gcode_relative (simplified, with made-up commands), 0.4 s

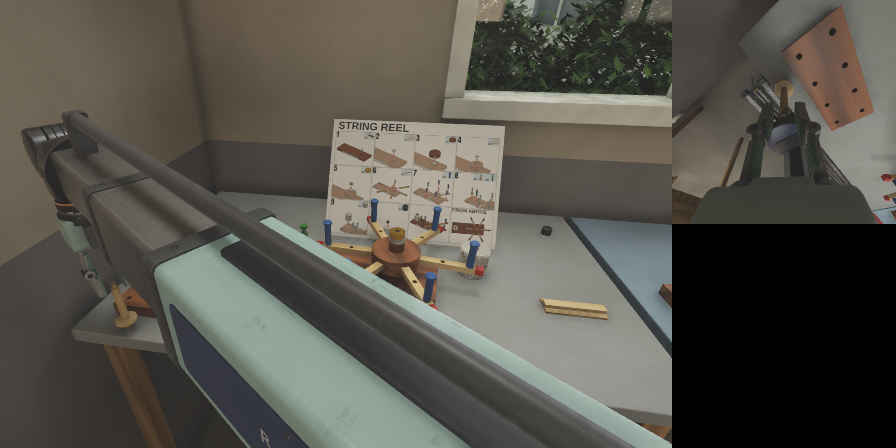R 636 -405 108, 0 0 -100, -56 -83 0, 27. Base. Camera 192 23 494, 13 -86 -49, -99 -15 0

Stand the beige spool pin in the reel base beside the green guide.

G91 G1 X-0.2 Y0.2 Z-26.1
